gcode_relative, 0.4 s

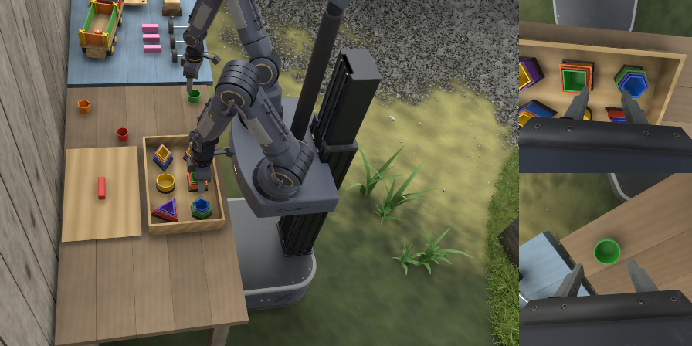R 267 -401 85, 0 1 -100, 39 92 1, 69. L 297 83 97, 0 0 -100, 0 100 0, 50. Base. Camera 482 1043 1439, -23 -58 -79, -97 19 14

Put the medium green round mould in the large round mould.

T1 G91 G1 X-5.9 Y6.6 Z-11.2 A0.0 B0.1 C0.7 S69.2
T2 G91 G1 X1.5 Y92.1 Z22.5
